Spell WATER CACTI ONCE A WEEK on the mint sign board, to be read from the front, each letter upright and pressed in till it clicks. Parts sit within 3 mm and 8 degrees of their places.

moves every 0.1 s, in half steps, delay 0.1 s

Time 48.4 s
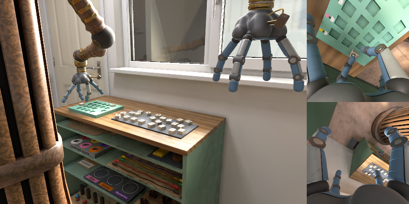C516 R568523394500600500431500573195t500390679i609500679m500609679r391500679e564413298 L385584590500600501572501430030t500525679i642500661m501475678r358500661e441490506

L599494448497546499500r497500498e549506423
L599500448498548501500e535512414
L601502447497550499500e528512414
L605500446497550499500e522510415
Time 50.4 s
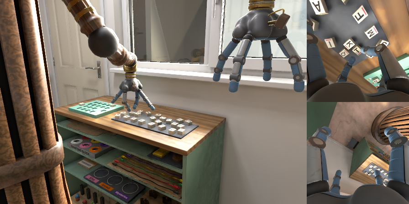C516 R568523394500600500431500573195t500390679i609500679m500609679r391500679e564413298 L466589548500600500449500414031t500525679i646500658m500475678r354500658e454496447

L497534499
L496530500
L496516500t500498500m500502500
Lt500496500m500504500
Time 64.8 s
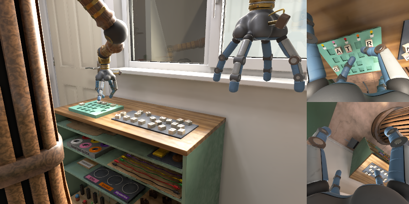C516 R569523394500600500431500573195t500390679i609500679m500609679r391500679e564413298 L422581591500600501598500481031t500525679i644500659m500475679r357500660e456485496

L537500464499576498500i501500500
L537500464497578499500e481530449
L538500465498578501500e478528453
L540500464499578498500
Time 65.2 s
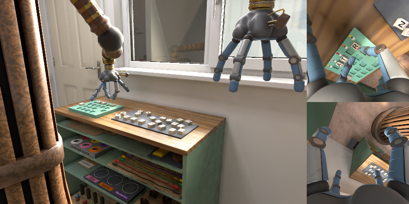C516 R568523394500600500431500573195t500390679i609500679m500609679r391500679e564413298 L430581583500600500570500428031t500525679i647500657m500475679r357500660e452493483

L537500464499576498500
L537500464499576498500
L538500465499578498500
L538500465499578498500e458524470
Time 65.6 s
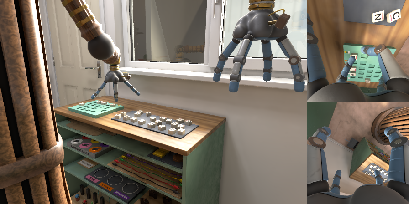C516 R569523394500600500431500573195t500390679i609500679m500609679r391500679e564413298 L440581575500600501516501401031t500525679i646500657m500475679r357500660e444501471

L537500464499576498500
L537500464497576499500
L538500465497578499500
L538500465499578498500e452516488
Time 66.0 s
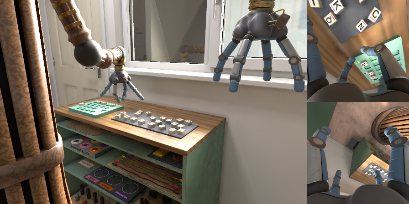C516 R568523394500600500431500573195t500390679i609500679m500609679r391500679e564413298 L449580567499600501456500410031t500525679i646500657m500475679r357500660e432506464

L537500464499578498500e456514490
L537500464499576498500e459512495
L537500464499576498500e462510498
L540504464499578498500
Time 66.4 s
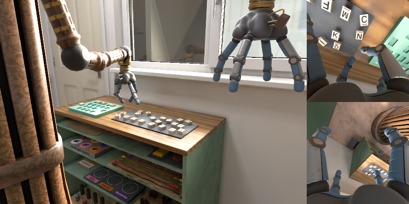C516 R568523394500600500431500573195t500390679i609500679m500609679r391500679e564413298 L458580559499600501413500452031t500525679i646500657m500475679r357500660e420510461

L538508465499578498500
L537512464499576498500
L537514464499574498500
L534516467499568498500
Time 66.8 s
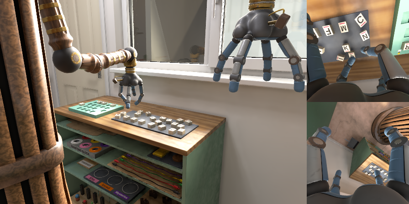C516 R568523394500600500431500573195t500390679i609500679m500609679r391500679e564413298 L467582551500600501401500511031t500525679i646500657m500475679r357500660e412512462

L528516473500560500500
L519516480500544500500
L512516489499526498500
L504516495499512498500
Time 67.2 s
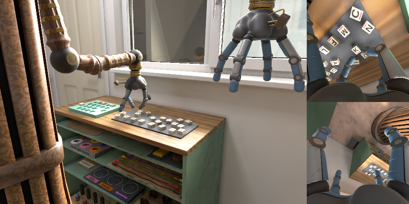C516 R569523394500600500431500573195t500390679i609500679m500609679r391500679e564413298 L474586545499600501416499554031t500525679i646500657m500475679r357500660e411512462

L499512498
hold
hold
hold
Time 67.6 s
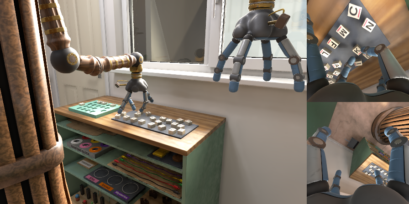C516 R568523394500600500431500573195t500390679i609500679m500609679r391500679e564413298 L475589544500600500419500558031t500525679i646500657m500475679r357500660e411512462

L497520499
L497538499
L497532499
L498516501t500497500m500503500r497500497
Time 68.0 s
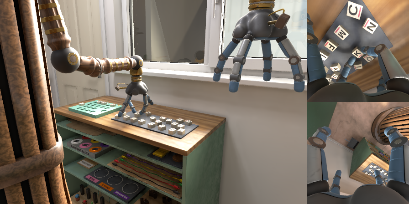C516 R568523394500600500431500573195t500390679i609500679m500609679r391500679e564413298 L475594544500600500419500558031t500525679i646500657m500475679r357500660e411512462

Lt500495500m500505500
L497500499t500495500m500505500
Lt500495500m500505500r497500497
Lt500499499m500502499
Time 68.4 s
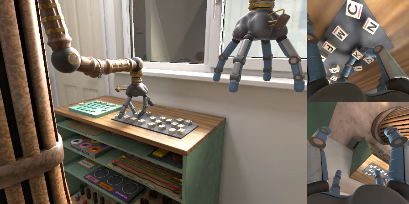C516 R568523394500600500431500573195t500390679i609500679m500609679r391500679e564413298 L475595544500600500419500558024t500521679i646500657m500478679r357500661e412512462

Lt500498498i497500502m500504497r499500499
L497496499i496500504m500504497r500500499e511498496
L497476499t500496498i494500505m500505498r501500500
L497458499t500496499i493500505m500504499
L489464501500492500500i495500504r498500498
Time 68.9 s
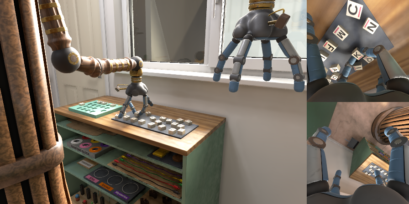C516 R569523394500600500431500573195t500390679i609500679m500609679r391500679e564413298 L475593544500600500419500558023t500521679i643500661m500479678r362500664e412512461

L481480503500480500500i496500503
L467488507500464500500
L456488508500450500500
L446490509497436499500
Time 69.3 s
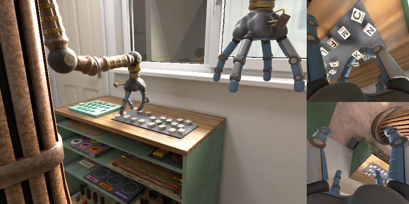C516 R568523394500600500431500573195t500390679i609500679m500609679r391500679e564413298 L472587545500600501410500544023t500520679i637500665m500478679r365500667e407512462

L438490512499424498500
L433494514500420500500
L432496513499420498500
L435496511499420498500e448498510
